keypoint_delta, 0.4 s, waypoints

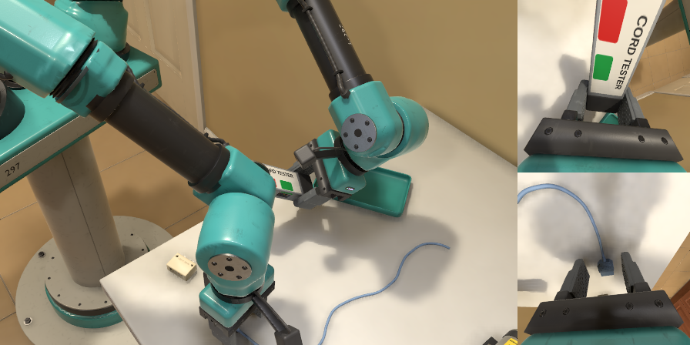R -24 693 379, 0 100 1, -64 0 -77, 52. L 76 653 598, -65 76 6, -21 -26 94, 46. Camera 731, 0 72 69, 100 -1 0

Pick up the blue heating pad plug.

R500525500500500501500499501 L500501500501502491497497509
